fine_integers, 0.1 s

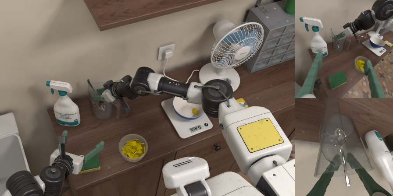R 855 -20 107, 59 34 -73, -49 87 0, 19. L 583 128 237, 67 -58 -47, -66 -75 0, 124. Camera -59 254 1349, 52 -30 -80, -42 -91 7
85463,-2042,10736,-6105,23241,2446,1900,58284,12808,23715,22655,-8464,13638,12400

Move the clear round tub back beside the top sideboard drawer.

84376,-2686,12236,-6094,23247,2443,1900,58274,12785,23721,22637,-8470,13665,12400
